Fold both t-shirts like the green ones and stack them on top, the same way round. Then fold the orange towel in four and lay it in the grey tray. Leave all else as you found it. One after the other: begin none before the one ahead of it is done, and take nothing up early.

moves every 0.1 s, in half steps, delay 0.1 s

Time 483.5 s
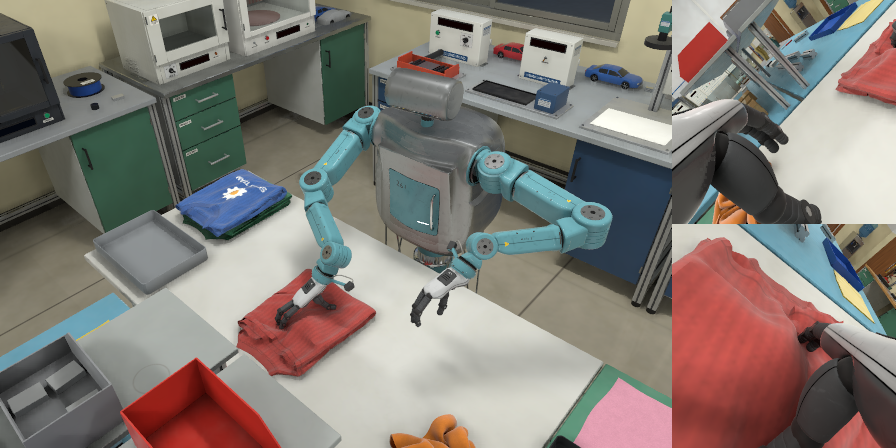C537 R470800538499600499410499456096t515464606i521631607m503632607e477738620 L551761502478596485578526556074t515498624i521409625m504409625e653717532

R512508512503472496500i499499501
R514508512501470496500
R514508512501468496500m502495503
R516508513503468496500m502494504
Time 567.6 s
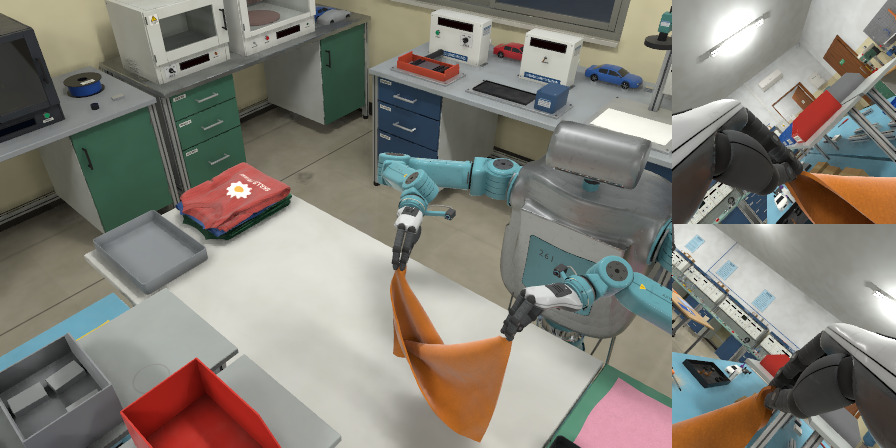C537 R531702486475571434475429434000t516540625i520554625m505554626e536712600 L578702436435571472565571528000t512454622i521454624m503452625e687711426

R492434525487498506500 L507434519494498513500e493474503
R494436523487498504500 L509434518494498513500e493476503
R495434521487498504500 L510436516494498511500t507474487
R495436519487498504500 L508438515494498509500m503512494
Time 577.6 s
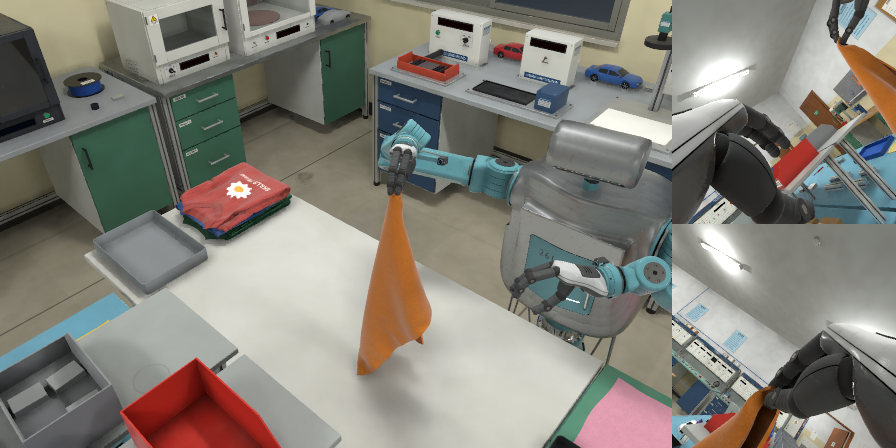C537 R528663498473550418484414452000t516540625i520554625m505554626e538704606 L589698450424565495564576504061t513492624i521416625m503415626e703712426

L513596520498528486500t501500500
L511592522498528486500t501500500e522504503
L508584524500526488500e514496502
L508576524500522490500t501500501
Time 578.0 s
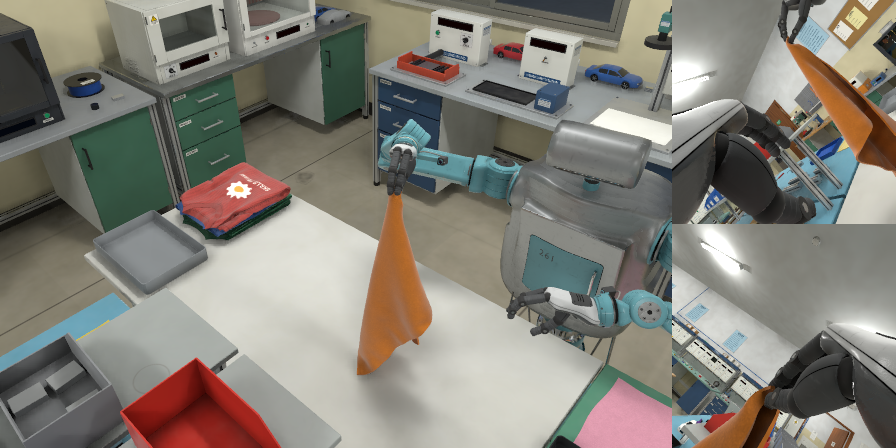C537 R528663498473550418484414452000t516540625i520554625m505554626e538704606 L592719455431572509571570489061t514491624i521416625m504415625e710716427

L506566523500520490500m500501500
L503554519499516492500
L500530510499510496500
hold
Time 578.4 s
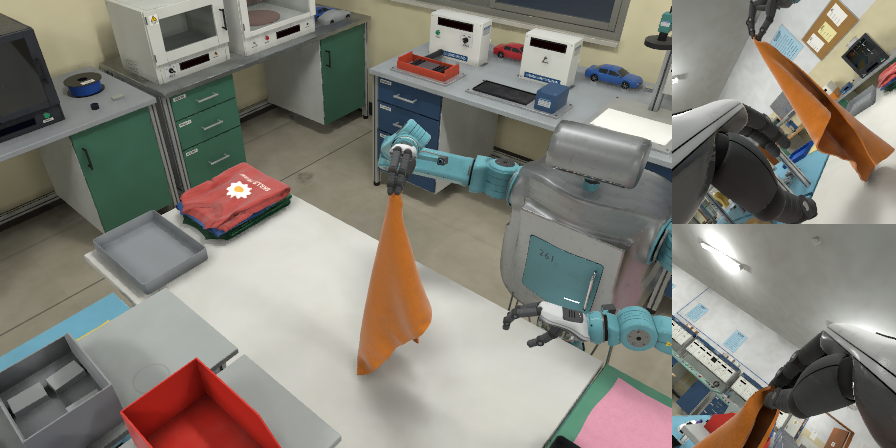C537 R528663498473550418484414452000t516540625i520554625m505554626e538704606 L594732459437576517573565480060t515491625i521416625m504416625e711715427

hold
L500500500500500498500
hold
hold
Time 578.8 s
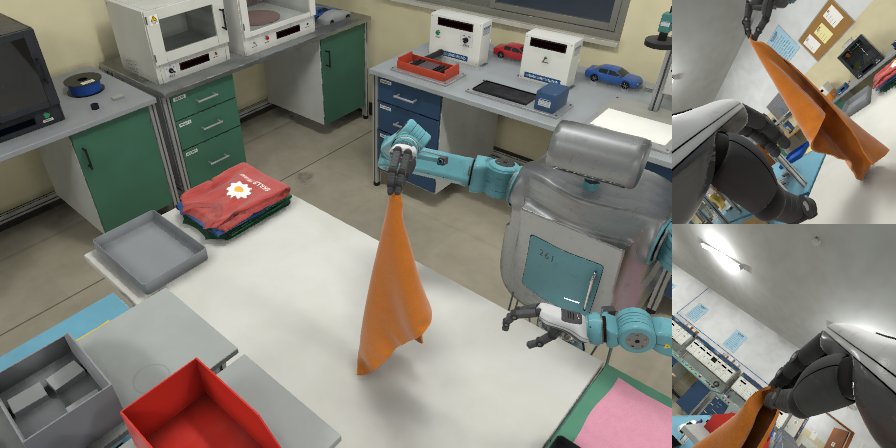C537 R528663498473550418484414452000t516540625i520554625m505554626e538704606 L594732459438576518573565479060t515491625i521416625m504416625e710715427

hold
hold
hold
hold
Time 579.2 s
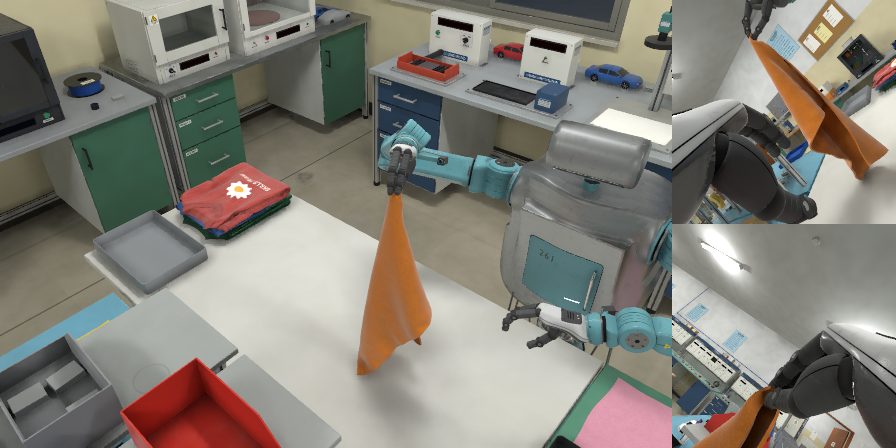C537 R528663498473550418484414452000t516540625i520554625m505554626e538704606 L594732459438576518573565479060t515491625i521416625m504416625e710715427

hold
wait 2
L492510501505498495500i500502500m500502500
L484518501512496490500i500501500m500501500
L475524502516496486500t501492500i500506500m500503500
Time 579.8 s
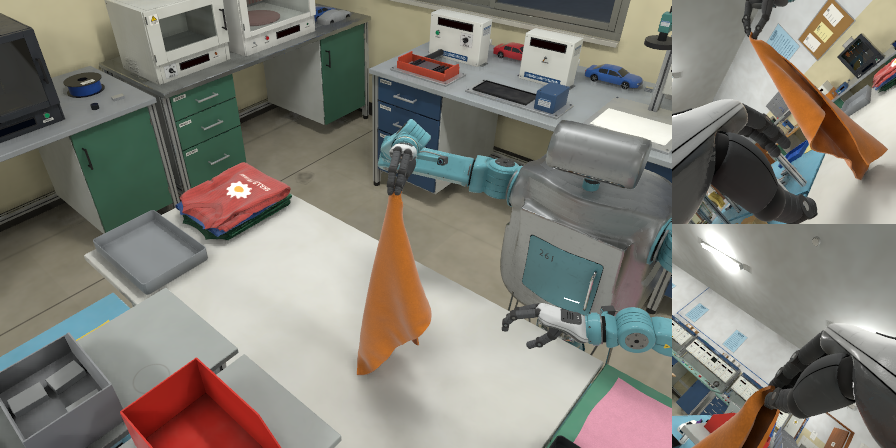C537 R528663498473550418484414452000t516540625i520554625m505554626e538704606 L593733459439577519574564480060t515491625i521416625m504416625e709716427

L471526502517494484500t501500500i500501500m500501500
L469528501519494483500t501497500i500503500m500502500
L467530501521492483500t500501500i500498500m500500499
L463532502521492481500m500499500
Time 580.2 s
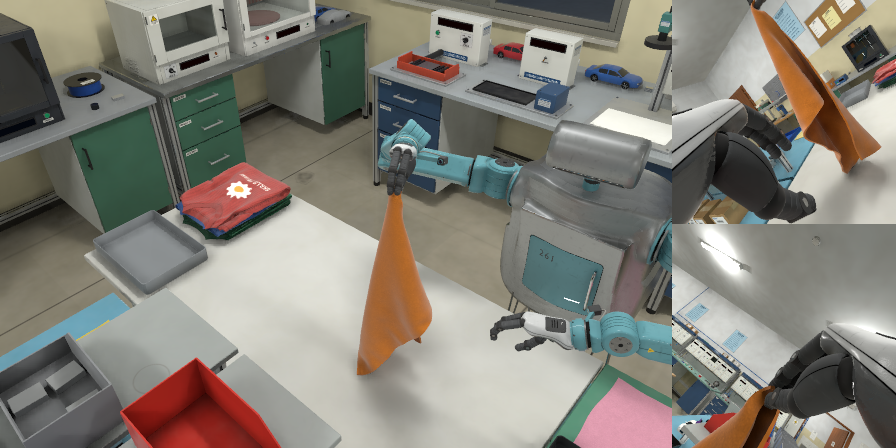C537 R528663498472550418484414452000t516540625i520554625m505554626e538704606 L588739460447581527582557491055t515489625i521420625m504418625e702717426

L461534504522492479500m500499500
L459534506524492477500e447500502
L458534508526490478500
L456530507527488482500
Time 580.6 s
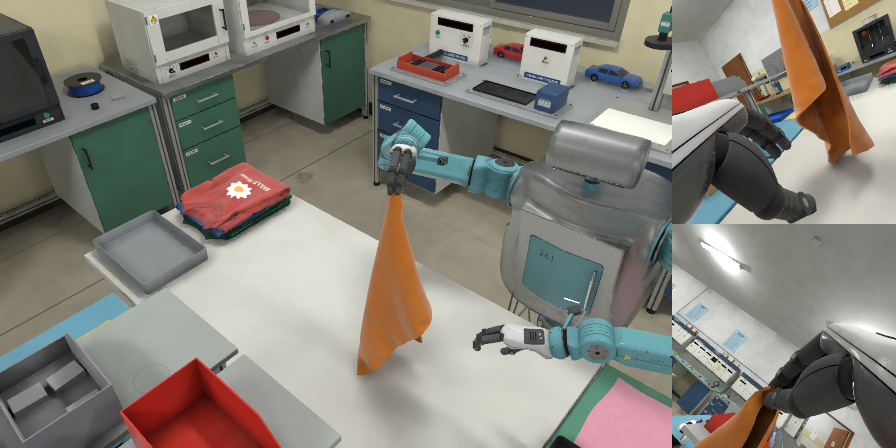C537 R528663498472550418484414452000t516540625i520554625m505555626e538704606 L580746461458582538590544505055t515488625i521418625m504418625e692719426

L458532509529488486500
L458532511530486489500
L458532511530484493500
L457530513529482495500
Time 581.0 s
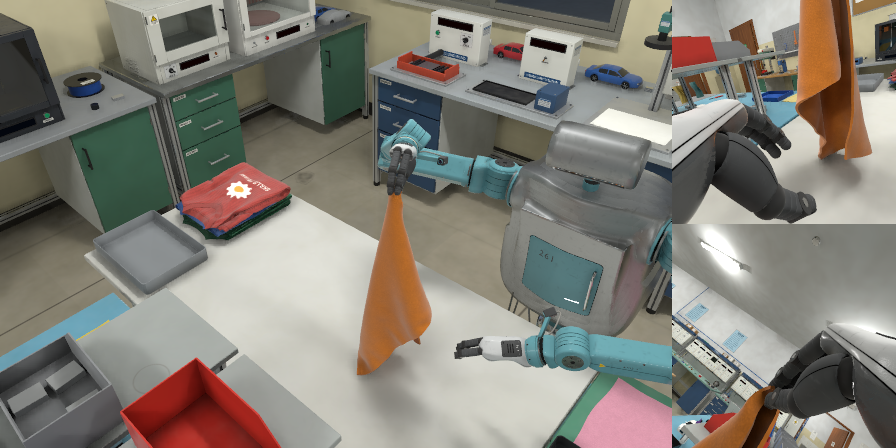C537 R528663498472550418484414452000t516540625i520554625m505555626e538704606 L571753464463577552593530521055t515488625i521418625m504418625e681722428

L457530515531482495500
L459526516531484495500
L461524516529484495500
L461524516525484496500e467522517
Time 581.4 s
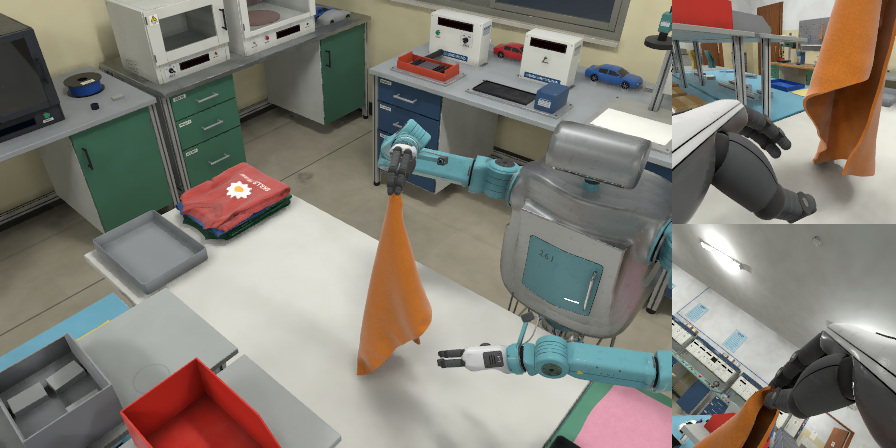C537 R528663498472550418484414452000t516540625i520554625m505555626e538704606 L561759468459565564591519538055t515488625i521418625m504418625e674728431

L463522516525486496500
L467520515523486496500
L470516513521488495500
L473514514519490497500
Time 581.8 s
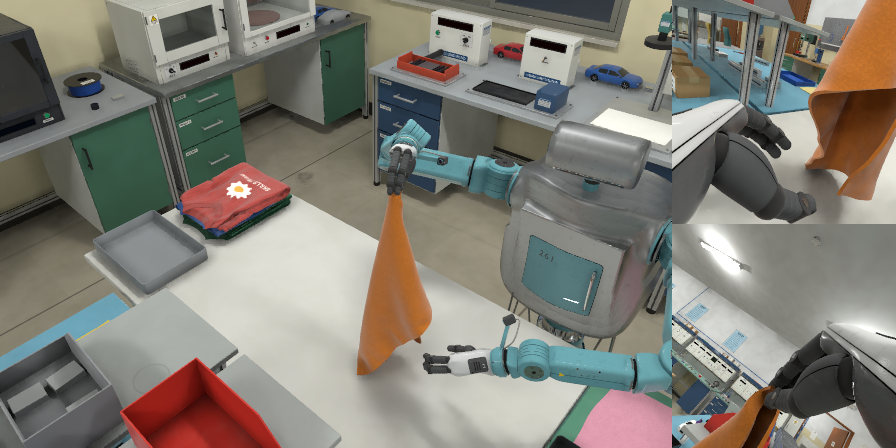C537 R528663498472550418484414452000t516540625i520554625m505555626e538704606 L553763472455554571586508550055t515488625i521418625m504418625e667734435

L478510513516490499500
L487506506
L496502501502498498500
hold
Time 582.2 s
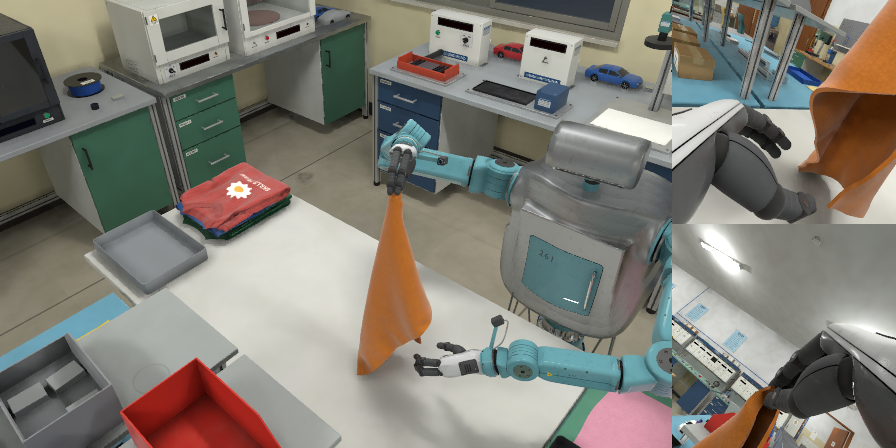C537 R528663498473550418484414452000t516540625i520554625m505555626e538705606 L549765474451547573583500555055t515488625i521418625m504418625e664739438

L500500500500500500500
hold
L500500502
L498502510500502500500
L499502518500504500500
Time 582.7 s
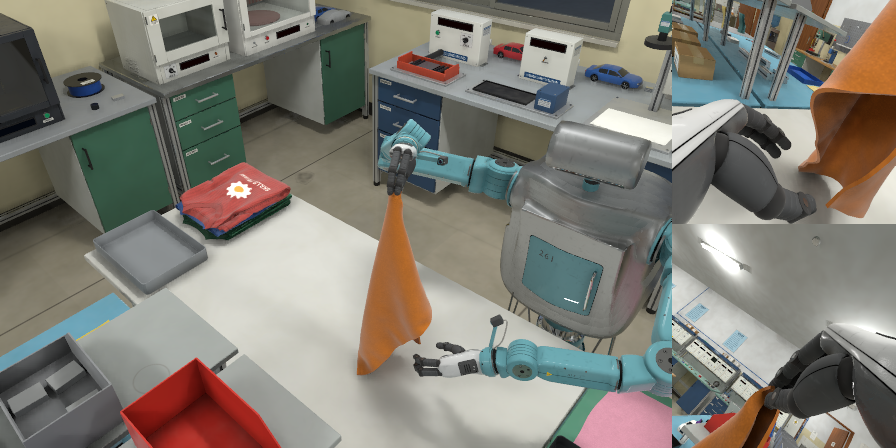C537 R528663498473550418484414452000t516540625i520554625m505555626e538705606 L549765474451547574583500555055t515488625i521418625m504418625e663739438

L498502526500506500500
L497502532500508500500
L497502534500510500500
L497502532500508502500
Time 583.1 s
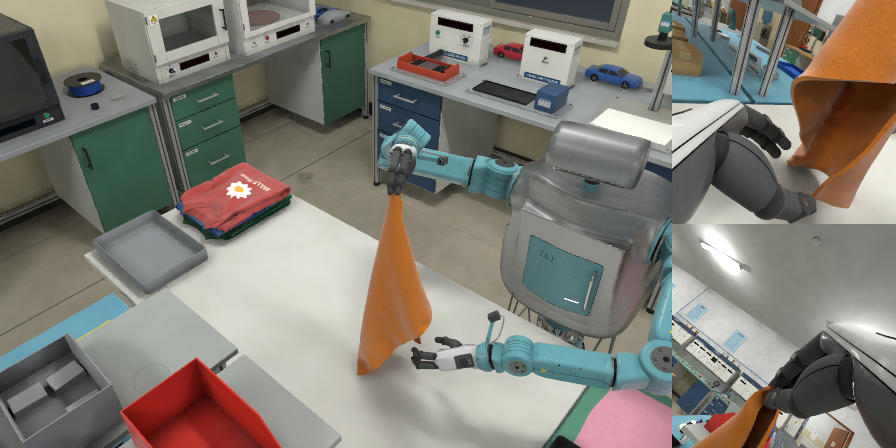C537 R528663498473550418484414452000t516540625i520554625m505555626e538705606 L548766480455547576586500551055t515488625i521418625m504418625e661739439

L498502528500508502500
L498502524500506500500
L498500514
hold
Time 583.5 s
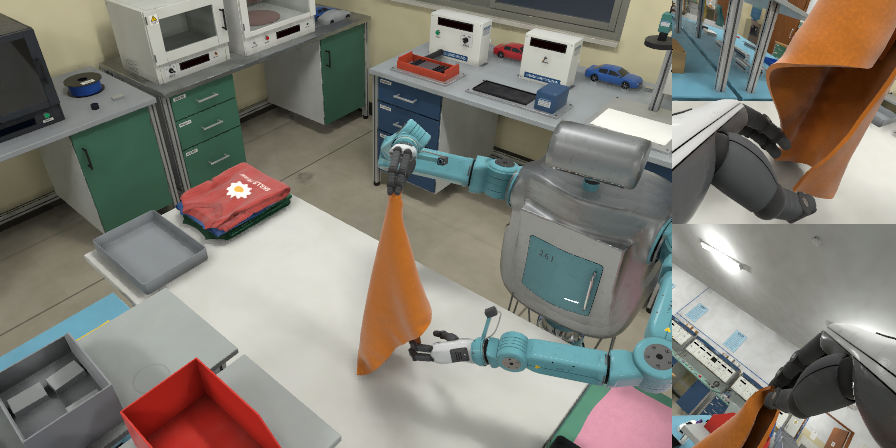C537 R528663498473550418484414452000t516540625i520554625m505555626e538705606 L548766486458547578588500547055t515488625i521418625m504418625e659739441

hold
hold
L497506506t500495499i500505500m500505500
L494510511t500490499m500510500
L492512515t500495500i500505500m500506500
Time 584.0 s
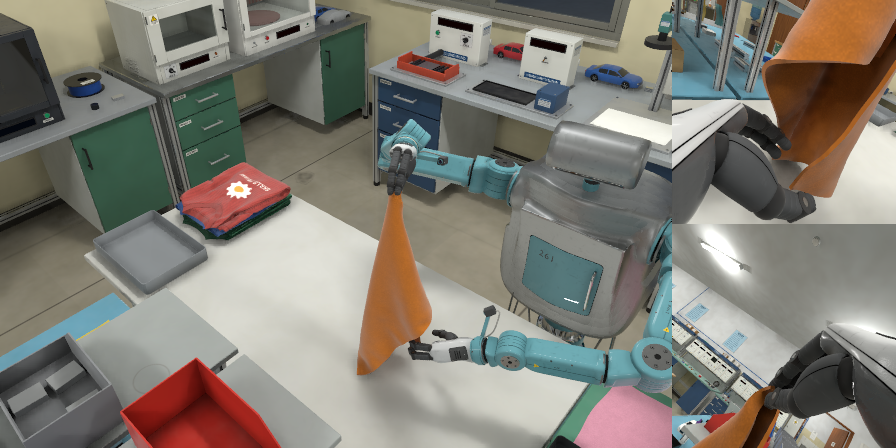C537 R528663498473550418484414452000t516540625i520554625m505555626e538705606 L547767487458547578588500547051t515486624i521420625m504420625e658739441

L489514517t500496500i500505500m500505500
L489516518t500497500i500505500m500503500
L489516520t500498500i500502500m500501500
L489516518t501488498i500507499m500505499
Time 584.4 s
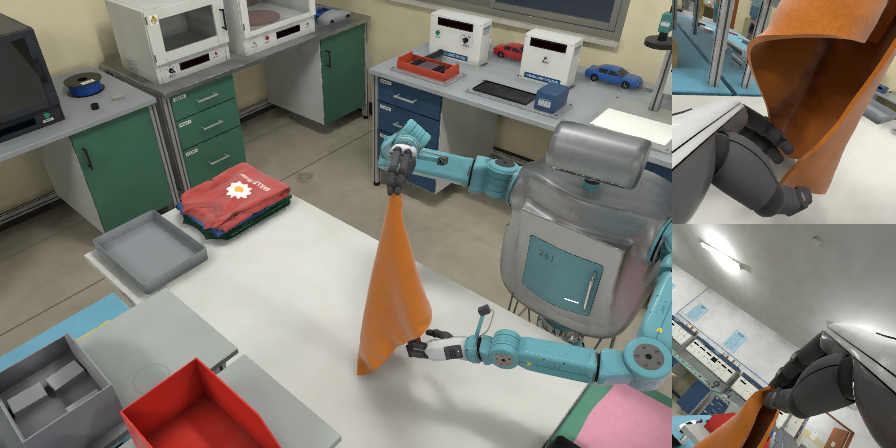C537 R528663498473550418484414452000t516540625i520554625m505554626e538705606 L545770491458547578588500547038t515480624i521427625m504427625e656742444

L489516518500502500500t499500500i500501500m500501500
L490512515t500491498i500508498m500504499
L492510513t499504501i500498501m500499501
hold
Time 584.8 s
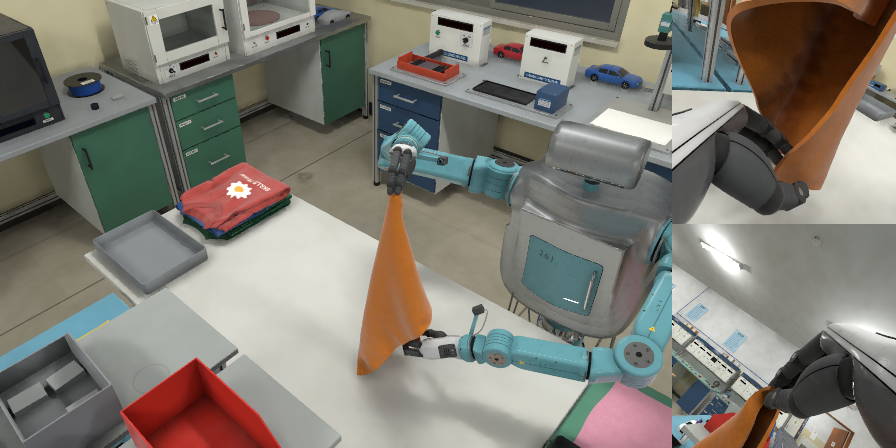C537 R528663498473550418484414452000t516540625i520554625m505554626e538705606 L543773495459547578589500546028t515474623i521432624m504430625e653744447

Lt500505501i500496501
Lm500499500
hold
Lt500497500i500504500m500503500
Lt500495500i500505500m500505500
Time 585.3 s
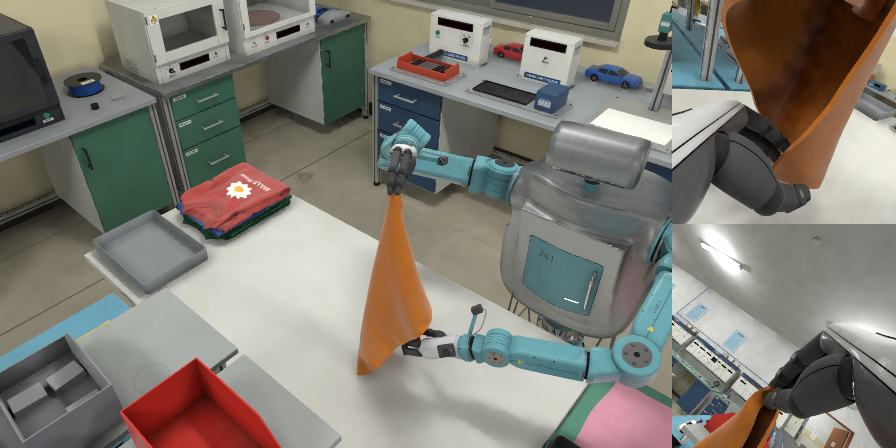C537 R528663498473550418484414452000t516540625i520554625m505554626e538705606 L542773495459547578589500546035t515478624i521428625m504428625e653744448

Lt500495500i500505500m500505500
Lt500496500i500506500m500505500
Lt500496500i500505500m500505500
Lt500496500i500506500m500505500
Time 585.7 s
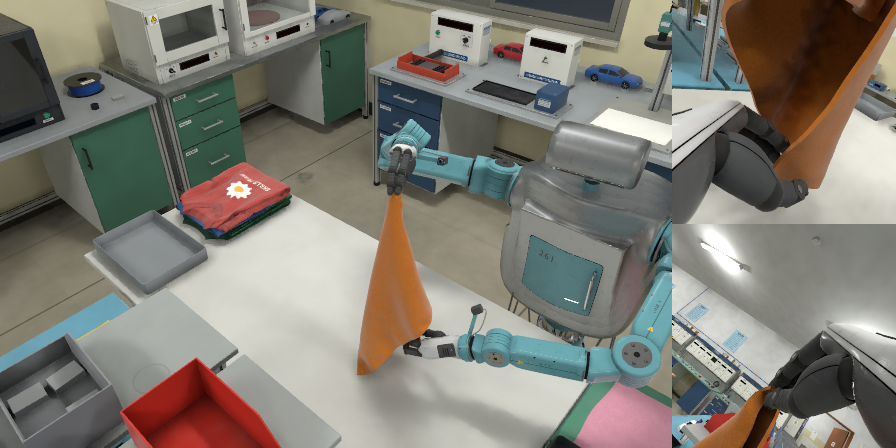C537 R528663498473550418484414452000t516540625i520554625m505554626e538705606 L542773495459547578589500546023t515473624i521435626m504434625e653744448

Lt500496500i500506500m500505500
Lt500496500i500506500m500505500
Lt500496500i500506500m500505500
Lt500496500i500506500m500506500
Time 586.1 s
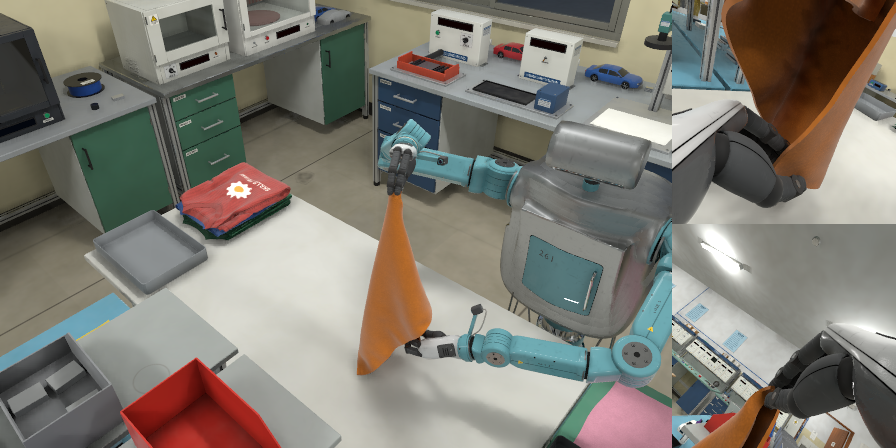C537 R528663498473550418484414452000t516540625i520554625m505554626e538705606 L543773495459547578589500546012t515468624i521442626m504440626e653744448

Lt500496500i500506500m500506500
Lt500496500i500505500m500506500
Lt500496500i500506499m500506500
Lt500495500i500506498m500506500
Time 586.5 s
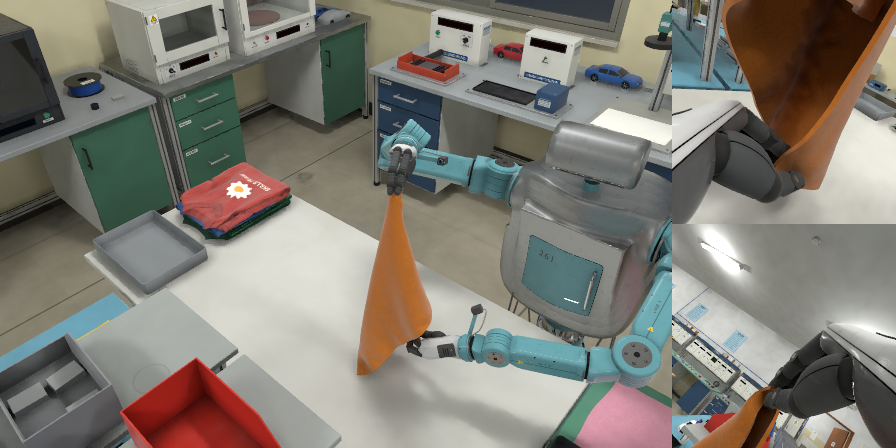C537 R528663498473550418484414452000t516540625i520554625m505554626e538705606 L543773495459547578589500546002t516465625i521447626m504447626e653744448

Lt500494499m500505499
Lt500496499i499503499m500502499
Lt501485495i498510496m500505497
Lt503474489i497518492m501508495
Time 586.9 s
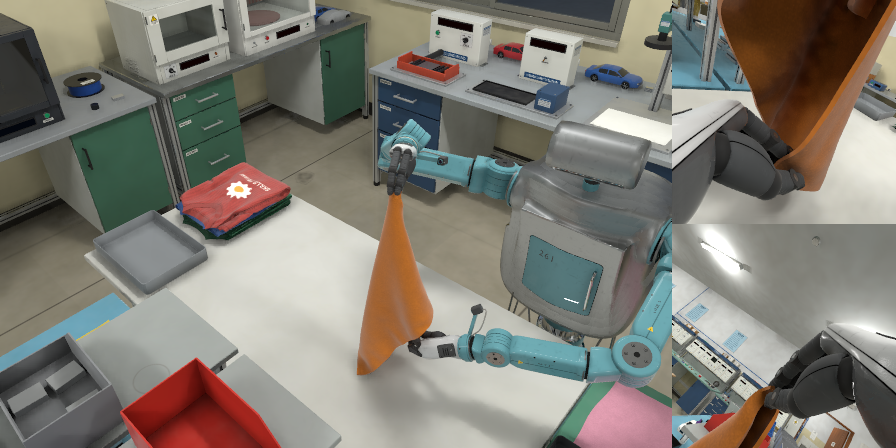C537 R528663498473550418484414452000t516540625i520554625m505554626e538705606 L543773495459547578589500546000t515465625i521449626m504451626e653744448

Lt504466484i497523489m501511494
Lm501511494
hold
Lt504466484m500511494
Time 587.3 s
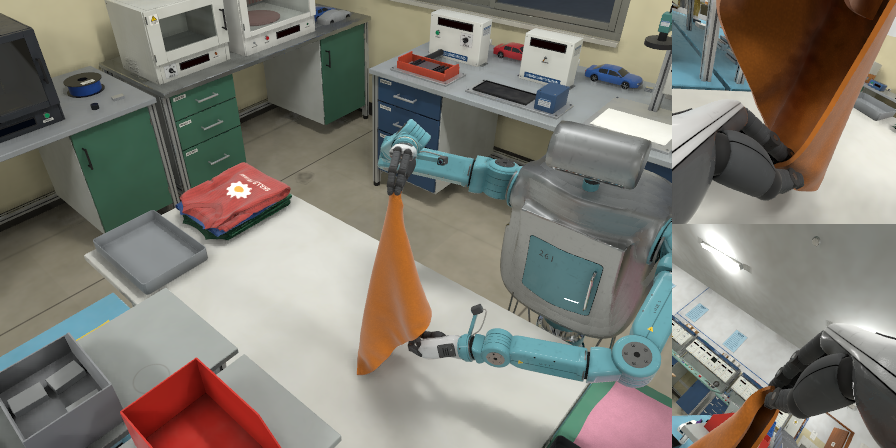C537 R528663498473550418484414452000t516540625i520554625m505554626e538705606 L542773495459547578589500546000t515464625i522452625m506452625e653744448

hold
hold
hold
hold
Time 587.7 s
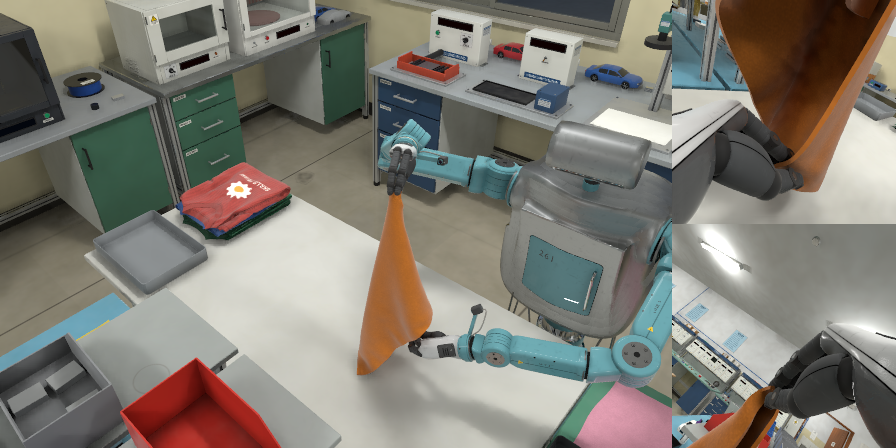C537 R528663498473550418484414452000t516540625i520554625m505554626e538705606 L542773495459547578589500546000t514463625i522452625m504452625e653744448

Li497521489
hold
hold
hold
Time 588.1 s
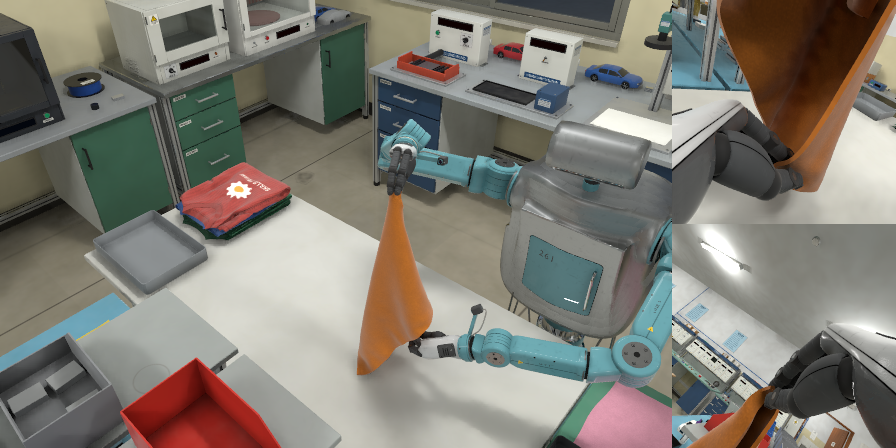C537 R528663498473550418484414452000t516540625i520554625m505554626e538705606 L542773495459547578589500546000t514463625i521451625m504452625e653744448

hold
hold
hold
hold
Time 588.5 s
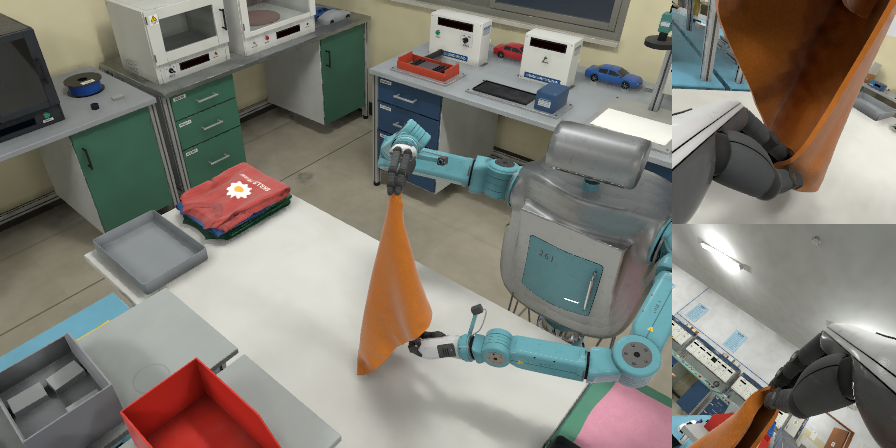C537 R528663498473550418484414452000t516540625i520554625m505554626e538705606 L543773495459547578589500546000t514463625i521451625m504452625e653744448

hold
R500500498
R501500496 L501500496500498500500 B500500499
R503500494500498500500 L503500494 B500500497
R503500492 L503500492 B500500496
R504500488500498500500 L504500488500498500500 B499499495
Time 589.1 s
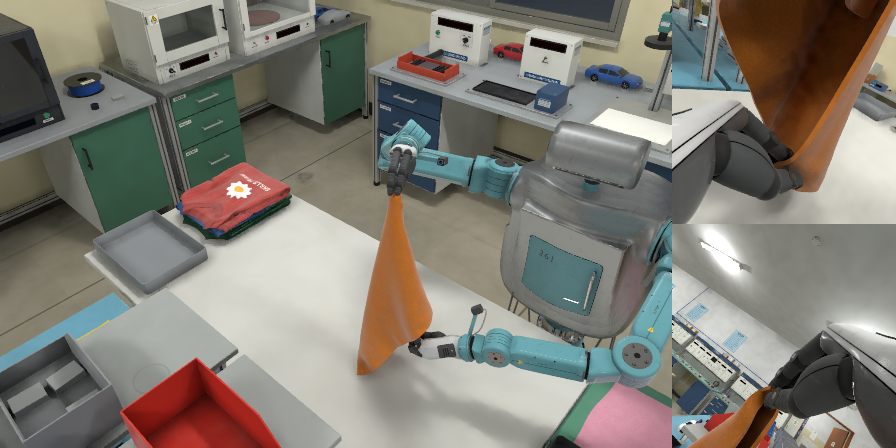C537 R528663498473550418484414452000t516540625i520554625m505554626e538704606 L542773495459547578589500546000t514463625i521451625m504452625e653745448

R506500485500496500500 L506500485 B499499494
R507498483 L508500485500496500500 B499499492
R507498479500496500500 L509500483500496500500 B499500491
R508500477500496500500e497494483 L509502479500496500500 B499500489
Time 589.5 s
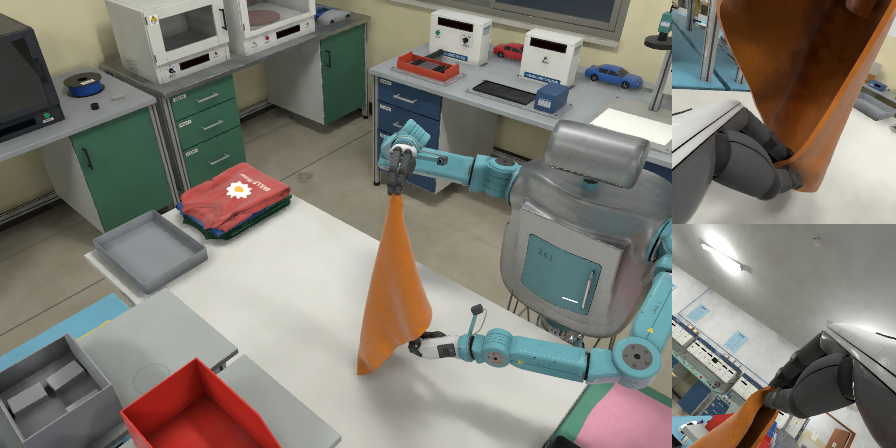C537 R528663498473550418484414452000t516540625i520554625m505554626e538704606 L542773495459547578589500546000t514463625i521451625m504452625e653745447

R510500475500496500500e497494483 L512500478500496500500 B499499488
R510500473498494500500e496494477 L512500476500494500500 B499499487
R511500469500494500500 L513502472500494500500 B499499487
R514500466500494500500 L515500470500494500500 B499499485
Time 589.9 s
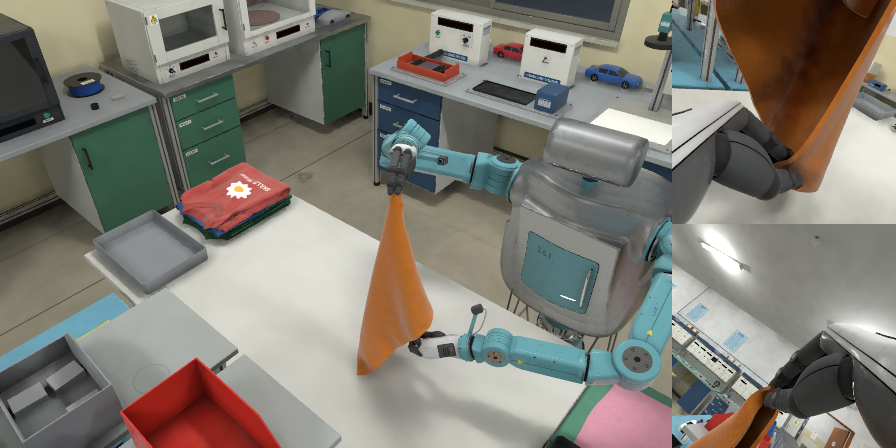C537 R528663498473550418484414452000t516540625i520554625m505554626e539703607 L543773495459547578589500546000t514463625i521451625m504452625e653746446

R516498464500494502500 L516498466500494500500 B499498484
R514500466500494502500 L517500468500494500500e525498484 B498498483
R512500461500492500500 L516500464500492500500 B498499482
R517500458498492500500 L518500462500492500500 B498499481
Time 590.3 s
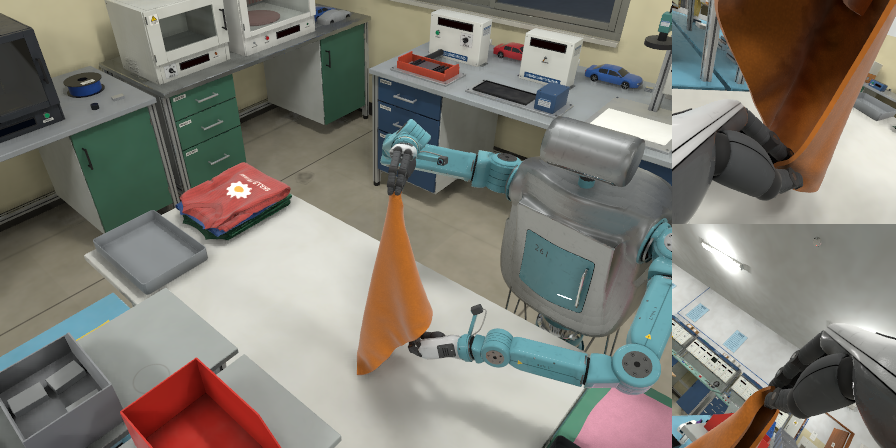C537 R528663498472550418484414452000t516540625i520554625m505554626e540702608 L542773495459547578589500546000t514463625i521451625m504452625e652747445

R519500456498492500500 L518500460500492500500 B499499481
R517498456500492500500 L520500461500492500500 B499498480
R517498454500492500500 L521500459500492500500 B498498479
R518498452500490500500 L521500457500492500500 B498498478
